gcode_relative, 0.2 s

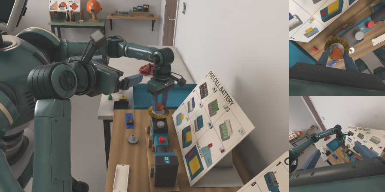R 358 -85 1277, 48 84 -26, 85 -52 -12, 110. L 508 156 1013, 0 0 -100, -76 -65 0, 44. Base. Camera 390 -604 1511, 6 86 -51, 100 -5 4

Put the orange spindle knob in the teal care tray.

T2 G91 G1 X-0.3 Y0.8 Z0.1 A0.0 B0.0 C-25.5 S44.2
